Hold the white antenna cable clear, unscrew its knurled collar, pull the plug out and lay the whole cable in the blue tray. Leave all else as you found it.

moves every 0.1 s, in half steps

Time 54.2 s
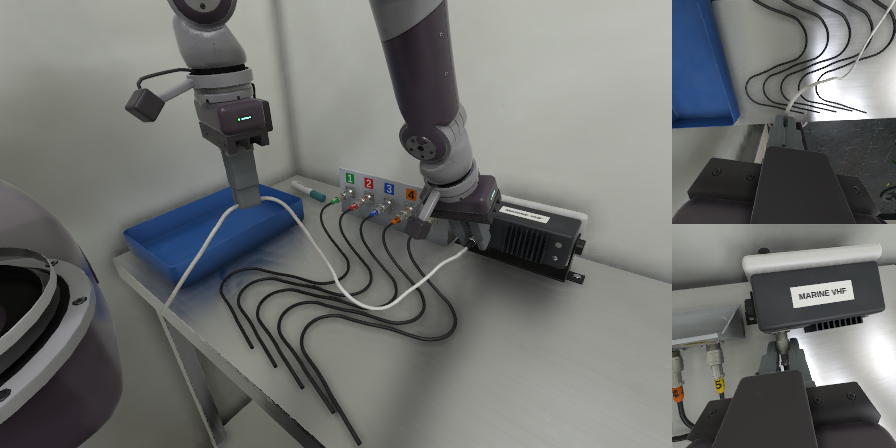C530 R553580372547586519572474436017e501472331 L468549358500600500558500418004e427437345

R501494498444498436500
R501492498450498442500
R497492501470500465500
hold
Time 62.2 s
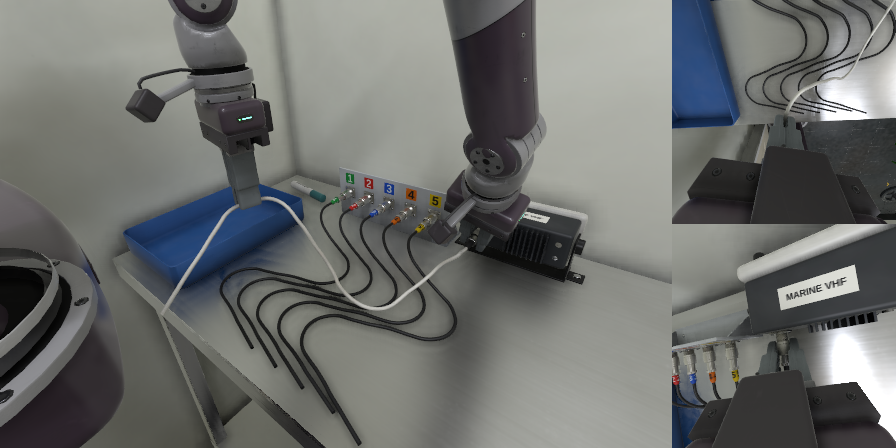C530 R552580373520588543574516435017e511471323 L468549358500600500558500418004e427437345

R501498496443500438500e422508558
R499496494445500439500
R499496494446498437500
R499494494446498437500
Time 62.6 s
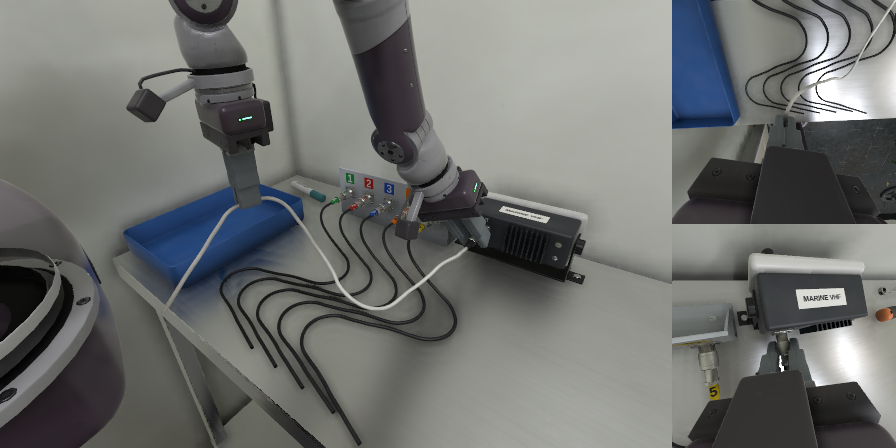C530 R553580372561579507566453442017e496476336 L468549358500600500558500418004e427437345

R498494496458500452500
R497494498480500477500
R494496498
hold
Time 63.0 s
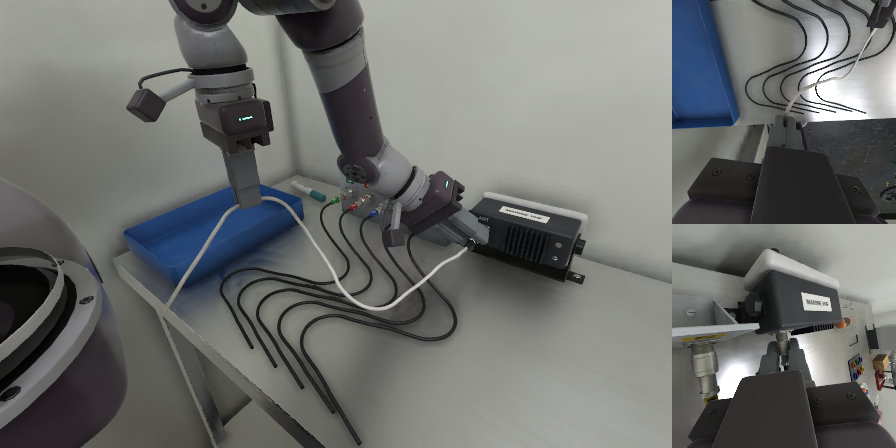C530 R554579372577563493554430453017e490485342 L468549358500600500558500418004e427436345

hold
R494496498500500500513
hold
R497498501
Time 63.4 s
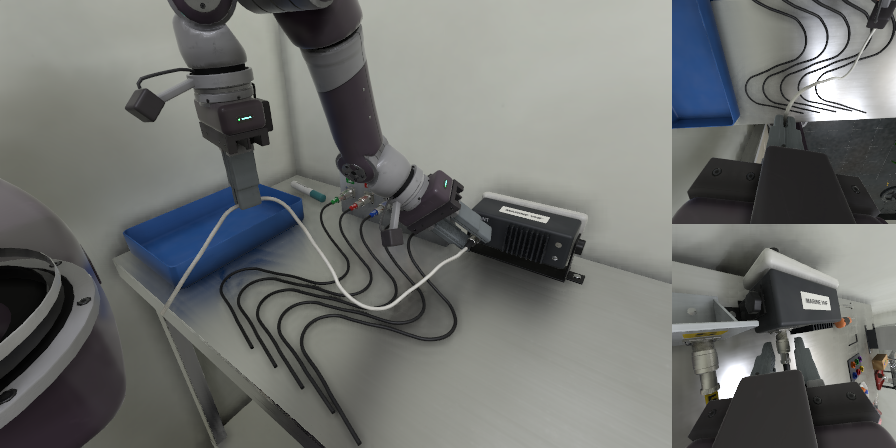C530 R553579371577563492554430453030e490484342 L468548358500600500558500418004e427436345

hold
R501502503513500513500
R498502503535500541500
R494500501552500559500
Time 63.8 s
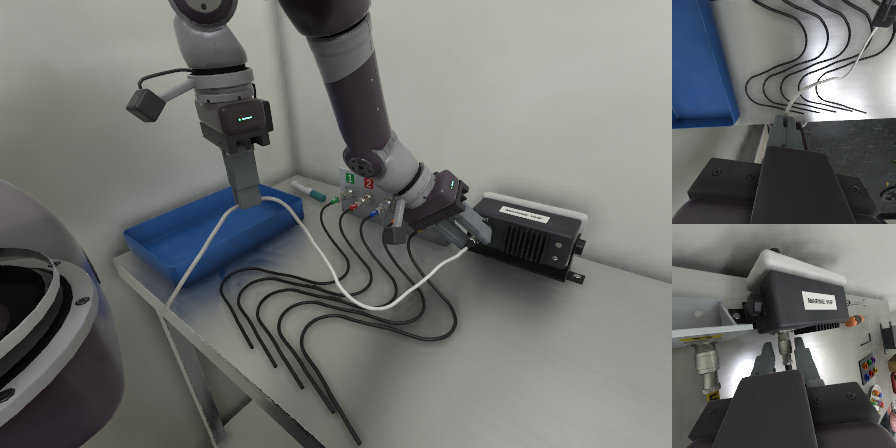C530 R553580372568573500561442446030e493480339 L468549358500600500558500418004e427437345

R493498500557500565500
R494500501558498568500
R495498504558498568500
R494496506561500567500e590500442
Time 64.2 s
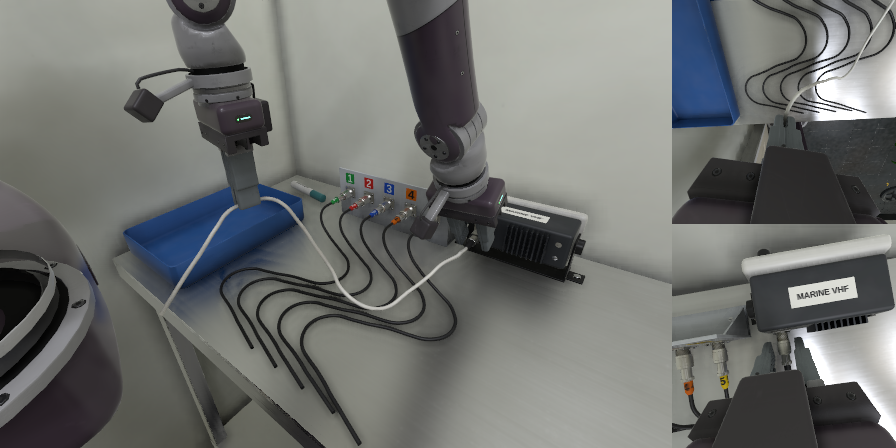C530 R552580373529589534575501434030e507471326 L468548358500600500558500418004e427437345

R492498504559500569500e583536438
R492494502560498569500
R491494499558498568500
R493492500561498567500
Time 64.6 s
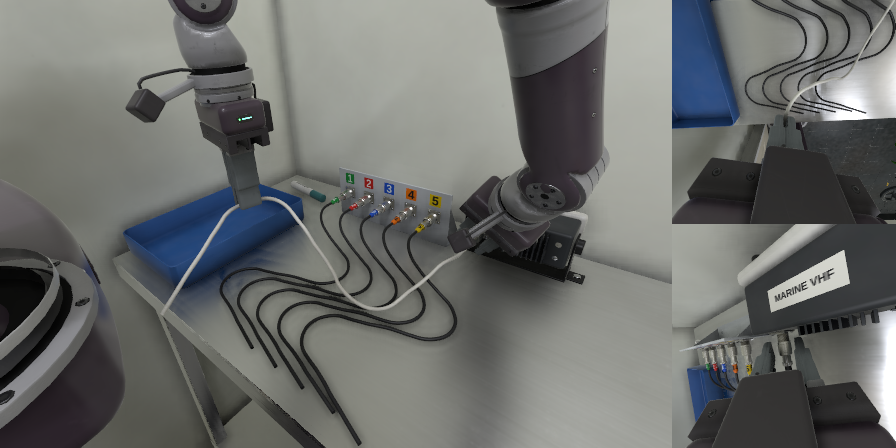C530 R551580374494575565563554444030e523481314 L468549358500600500558500418004e427437345

R494494501561500567500
R496492499561500567500
R496492499561500567500
R493492496547500551470
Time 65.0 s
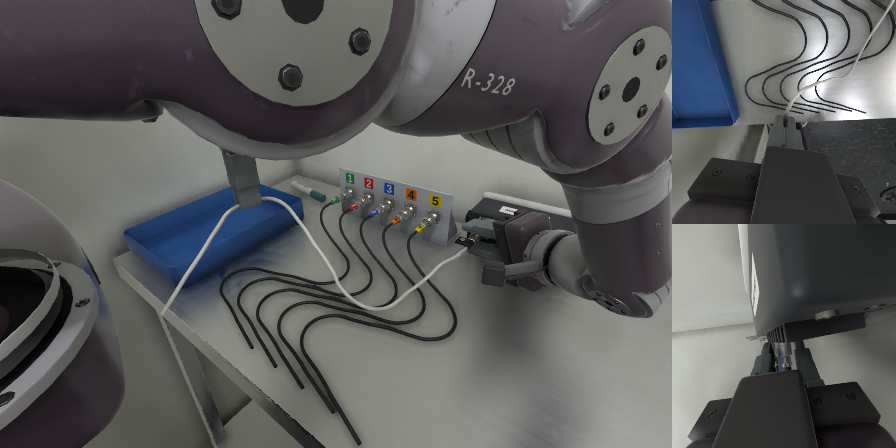C530 R551578375465525590520596481030e529512305 L468549358500600500558500418004e427436345

R492494494525500527500
hold
hold
R496498499490500486500
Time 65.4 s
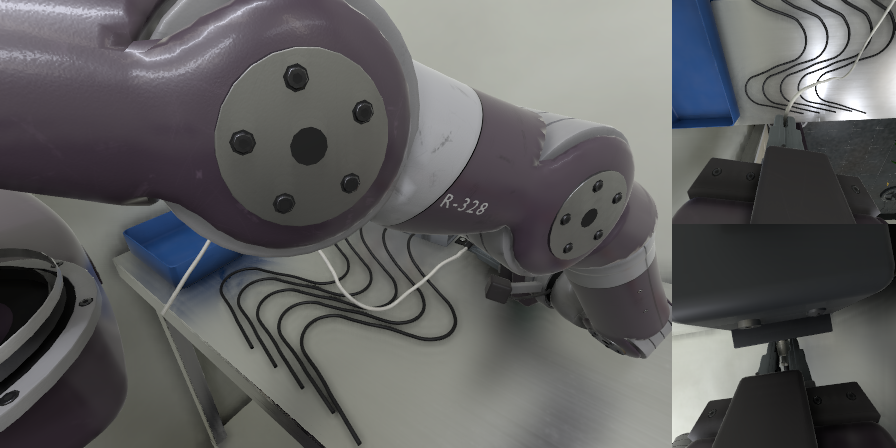C530 R551578374463512592509599491017e527522303 L468549358500600500558500418004e427436345

R496500499468500459500
R497502501451500440500
R497502498445500434500
R497502498444498436500
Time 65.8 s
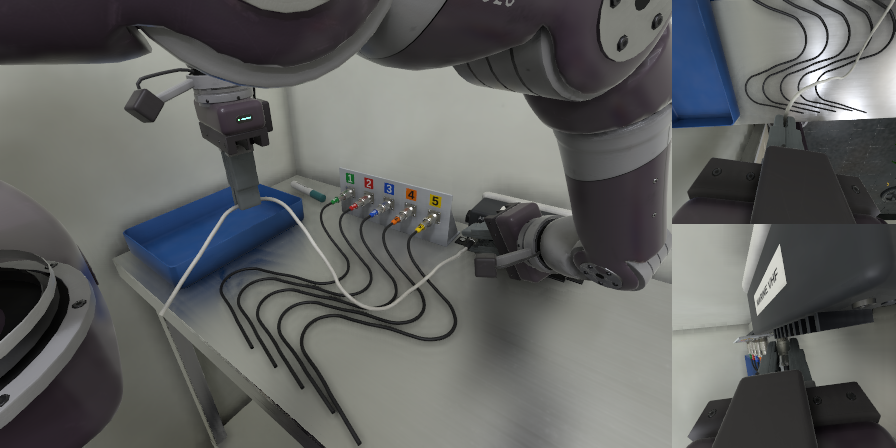C530 R551579374476552582543582461017e528494309 L468549358500600500558500418004e427437345

R498502496444498436500
R499502497446498437500
R499500497446498437500
R499500497444498436500
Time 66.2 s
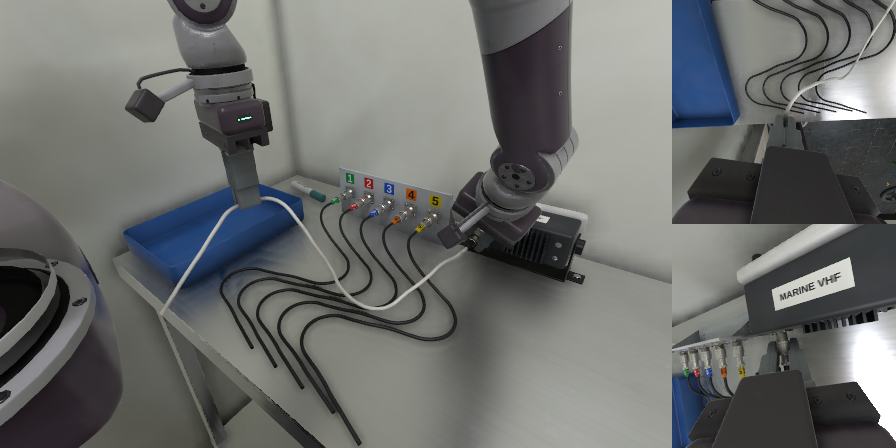C530 R552580373509585553571531437017e515473320 L468549358500600500558500418004e427437345

R499500497444498436500
R501500496443498438500
R501498496445500439500
R501496496446500437500
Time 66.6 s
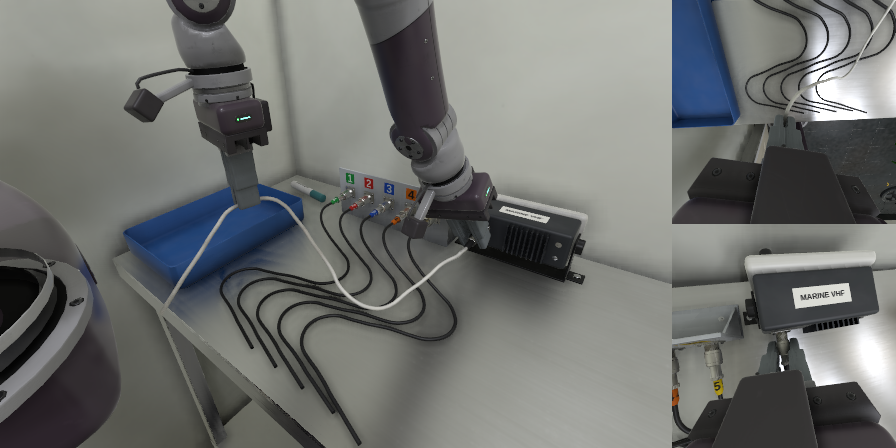C530 R553580372546587519573476436017e499474332 L468548358500600500558500418004e427437345

R501496496446500437500
R498494496456500451500
R497496498480500477500
hold
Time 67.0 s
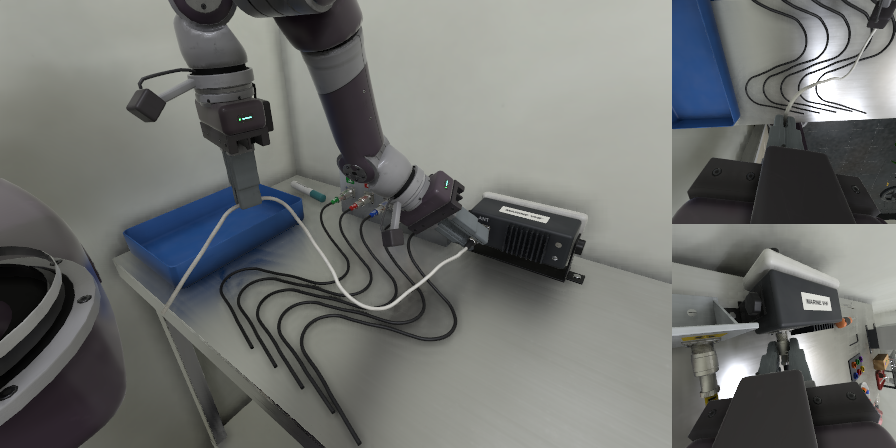C530 R554579371577563492553430453017e490485341 L468549358500600500558500418004e427436345

hold
hold
R496496499500500500513
hold
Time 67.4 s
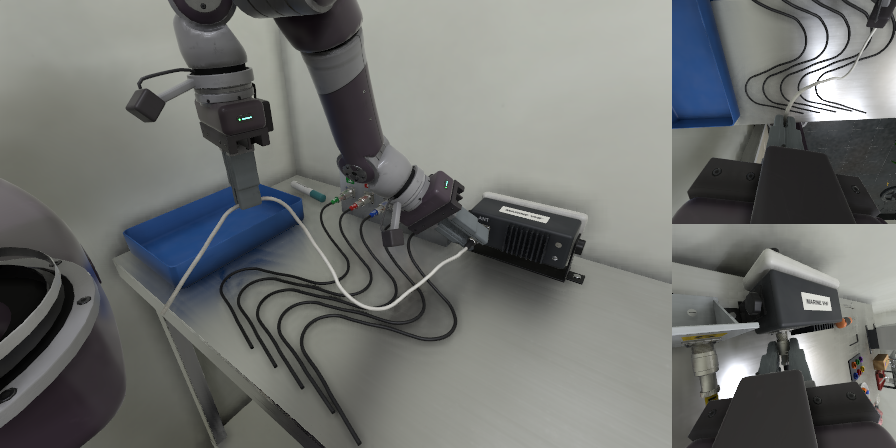C530 R554579371577564493554430453017e490485341 L468549358500600500558500418004e427436345

R496498499
hold
R500500500507500507500
R499500502528500531500
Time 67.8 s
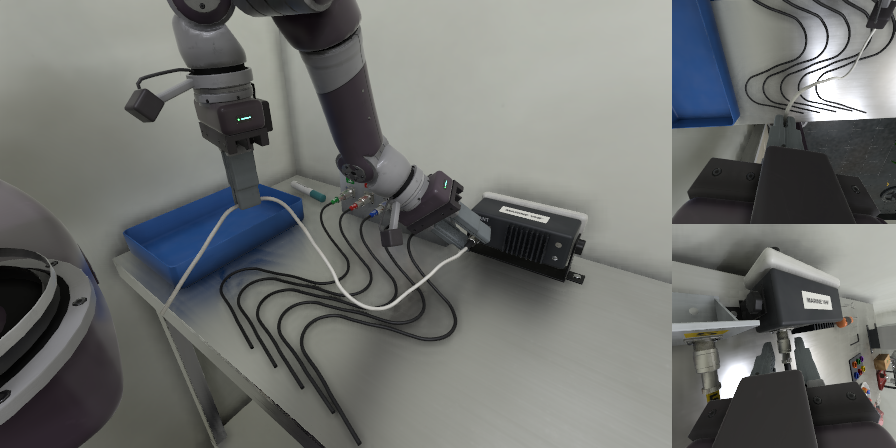C530 R553579371576565494555432452030e490484341 L468549358500600500558500418004e427437345

R496502502548500554500
R494500501556500564500
R493500500558498568500
R495498504558498568500
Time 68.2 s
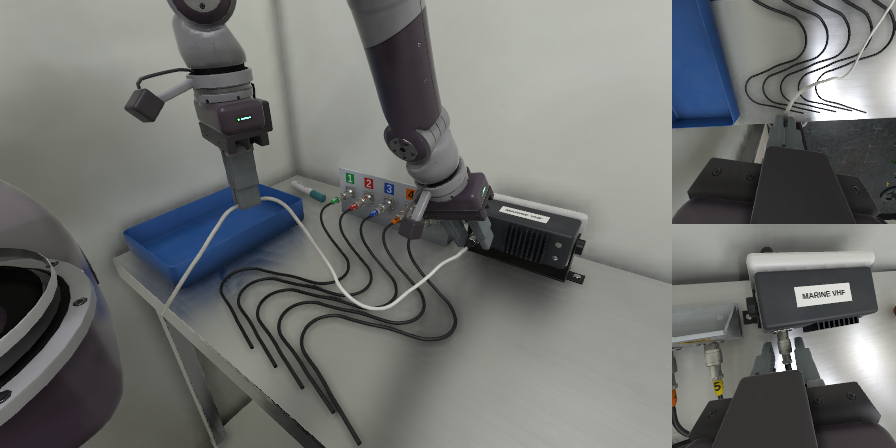C530 R552580372543587522574480435030e501473329 L468548358500600500558500418004e427437345

R497496505561498567500
R493498503561500567500
R490496500560498569500
R490494500558498568500
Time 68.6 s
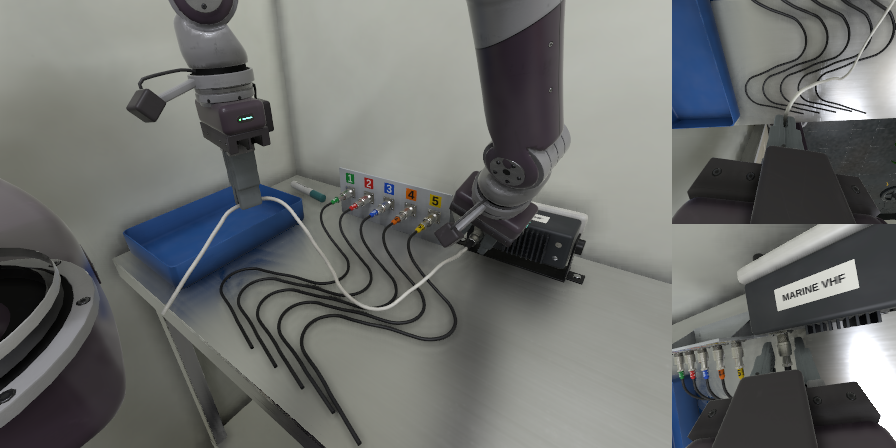C530 R552580374501581559568543440030e519475318 L468549358500600500558500418004e427437345

R493492500558498568500
R494492501561500567500
R494492501561500567500
R496492499561500567500
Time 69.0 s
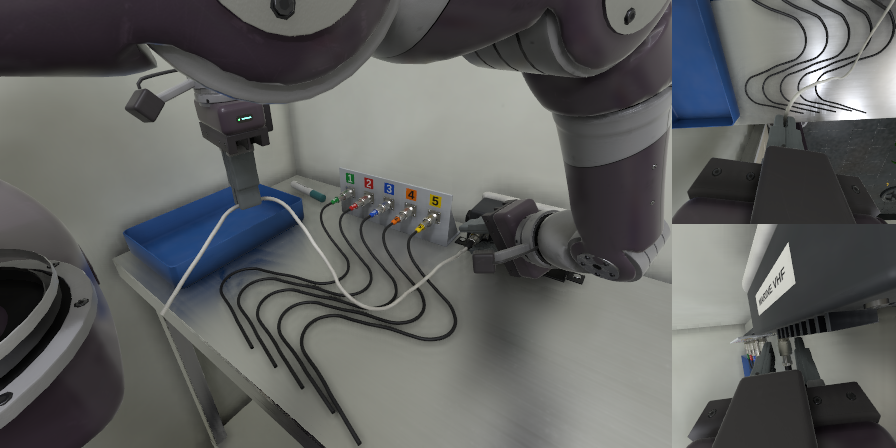C530 R551579374471543586535588468030e529499308 L468548358500600500558500418004e427436345

R495492497555500559470
R493494496533500534500
R492494497514500512500
hold
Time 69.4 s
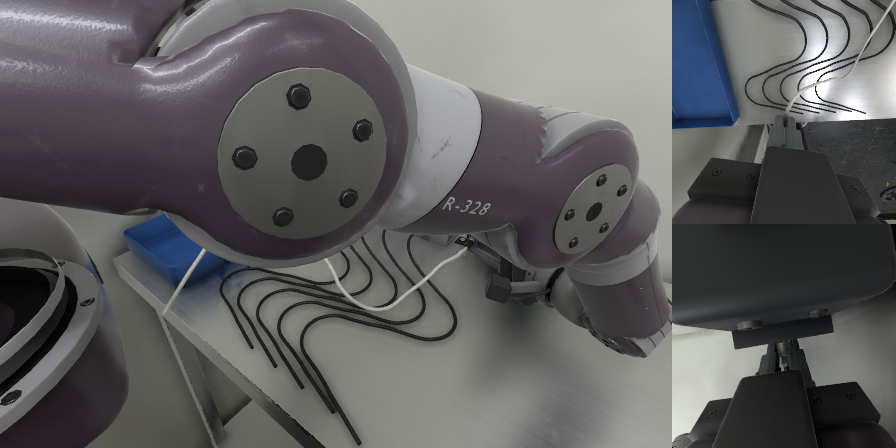C530 R551578374463511592509599491017e527522303 L469549358500600500558500418004e427436345

R494496498496500492500
R494500498474500468500
R495502497453500444500
R495502497444498436500
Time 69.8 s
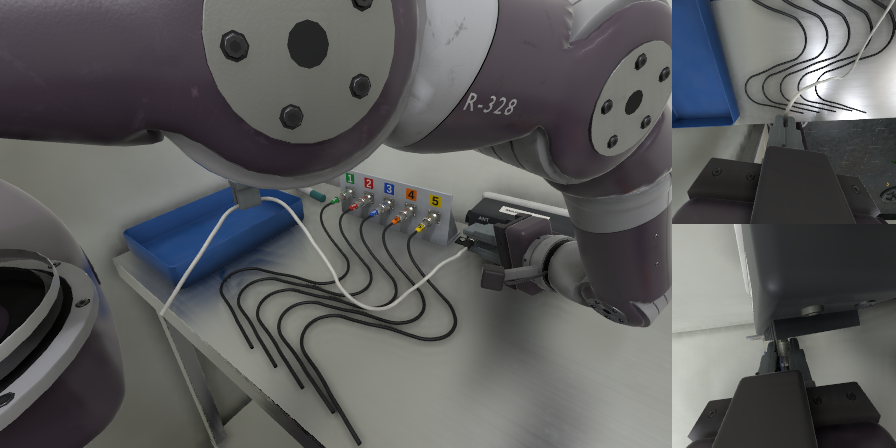C530 R551579374469536588530592473017e529504306 L468548358500600500558500418004e427436345

R496502495444498436500
R494502494444498436500
R494502494444498436500
R496500492446498437500
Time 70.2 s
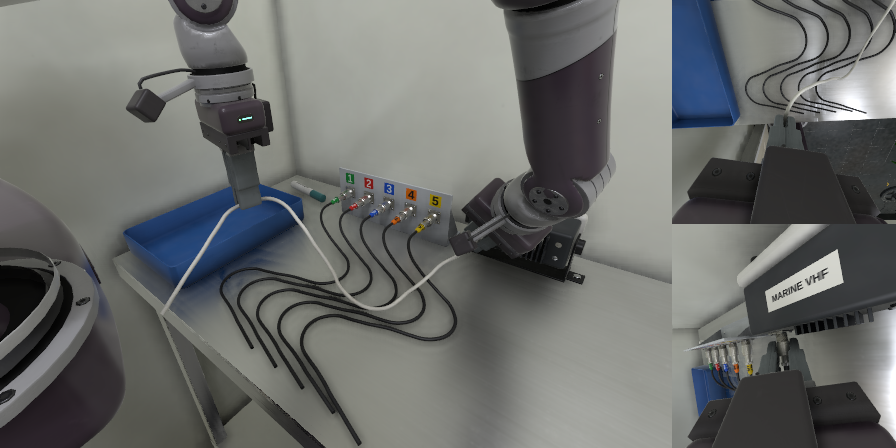C530 R552580373498577563565549442017e521477316 L468549358500600500558500418004e427437345

R497500493446498437500
R497498493445498439500
R495498489445498441500e407514538 Le503500502
R495498489445498439500e410536536 Le505500503
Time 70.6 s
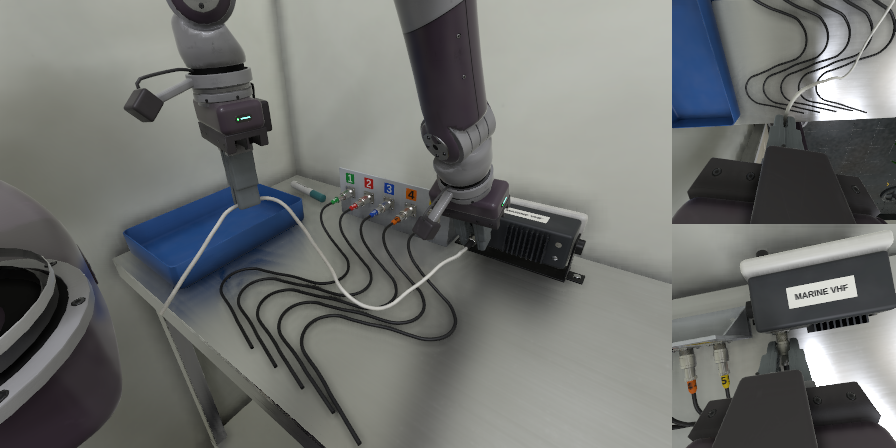C530 R553580372537589528575490434017e503472327 L468548358500600500558500418004e427436345

R493496488445500439500
R493496488445500439500
R492494490449500444500
R490494491469500467500
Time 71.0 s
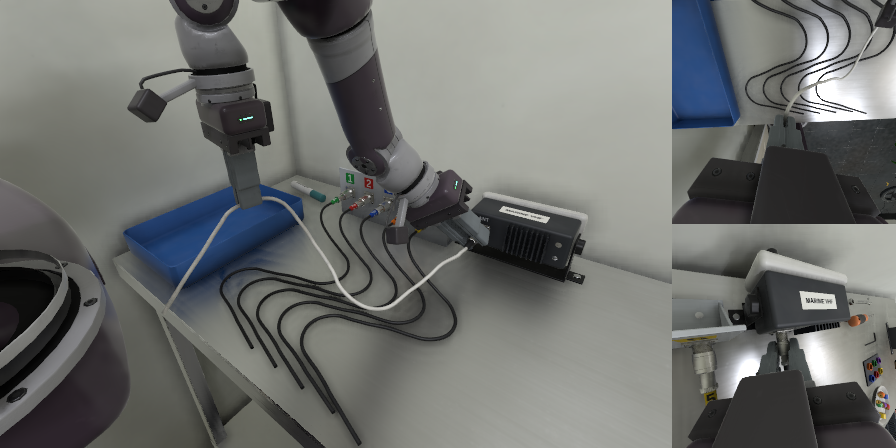C530 R554580372574567496557434450017e490484338 L468549358500600500558500418004e427436345

R490496491491500489500
hold
hold
R492496494497502501513
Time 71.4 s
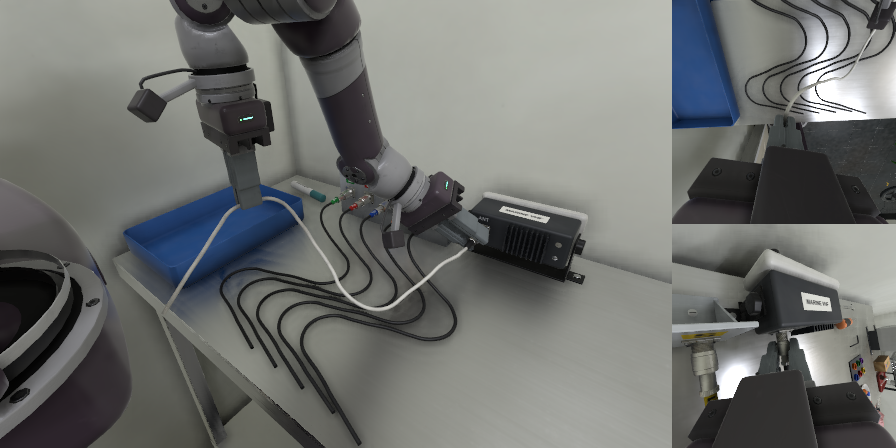C530 R554579372577563494554430453017e489486339 L468549358500600500558500418004e427436345

R494498498501502506500
R494500498523502527500
R498502503545500552500
R498504503556500564500
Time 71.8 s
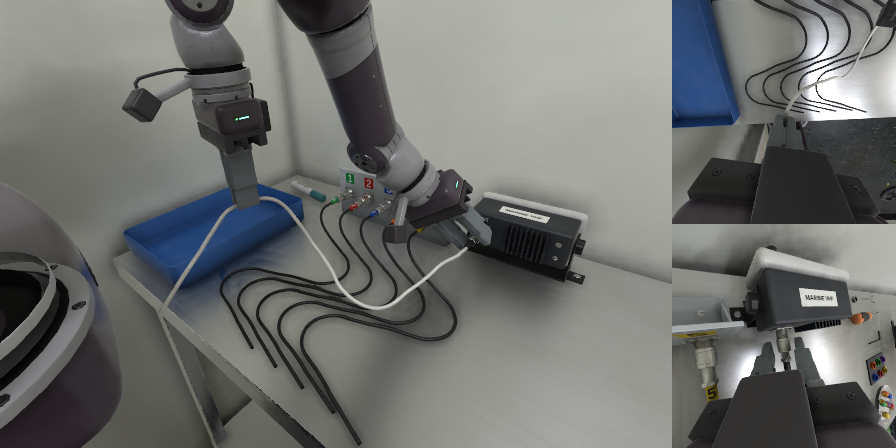C530 R553580371564576504564448444030e493480334 L468548358500600500558500418004e427436345

R497502505556500567500
R496498507550500558500
R498494506545498547500
R495496504542498545500
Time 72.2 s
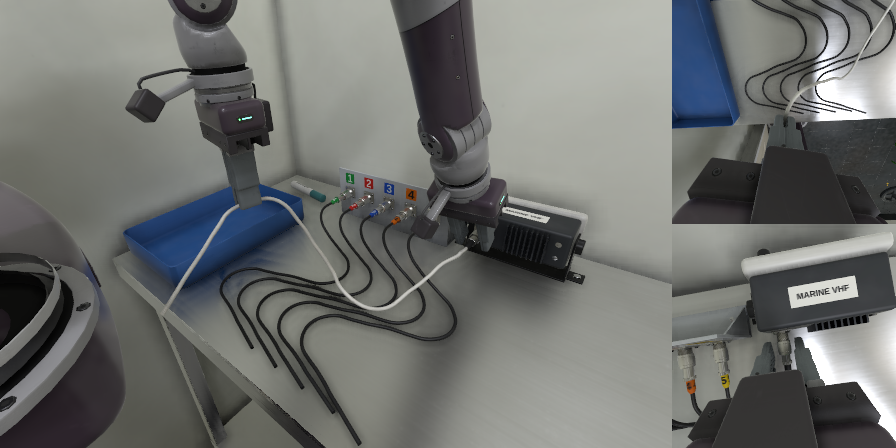C530 R553580373530589534575500434030e507470326 L468549358500600500558500418004e427436345

R492498502546500553500
R490500500552500562500
R493498500558500568500
R493494500560498569500
